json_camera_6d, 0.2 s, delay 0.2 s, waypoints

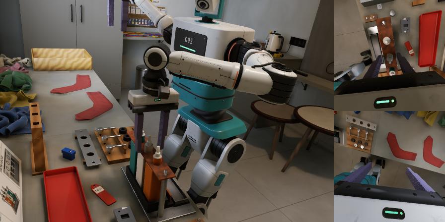R -217 -371 1213, -10 91 40, -54 -39 75, 128. L -49 99 800, -10 91 40, -91 8 -42, 58. Base. Camera 1362, 10 -91 -40
{"right": {"position": [-0.217, -0.371, 1.213], "rotation": [-0.835, 0.137, -0.532, -0.540, -0.388, 0.747], "gripper": 0.128}, "left": {"position": [-0.049, 0.099, 0.800], "rotation": [0.411, 0.404, -0.817, -0.906, 0.080, -0.416], "gripper": 0.058}, "base": [0.000, 0.000, 0.000]}

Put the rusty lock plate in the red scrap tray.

{"right": {"position": [-0.217, -0.371, 1.213], "rotation": [-0.836, 0.137, -0.532, -0.540, -0.388, 0.747], "gripper": 0.128}, "left": {"position": [-0.051, 0.108, 0.804], "rotation": [0.412, 0.403, -0.817, -0.905, 0.077, -0.419], "gripper": 0.058}, "base": [0.000, 0.000, 0.000]}
